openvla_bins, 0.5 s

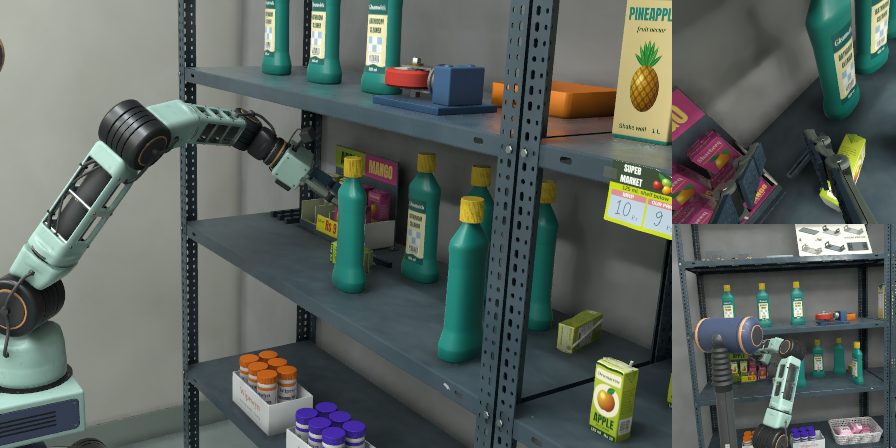R 36 -40 1784, 82 54 18, -5 39 -92, 50. Base. Camera 532, 3 -97 -25

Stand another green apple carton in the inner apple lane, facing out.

131 148 104 128 195 158 98 128 128 128
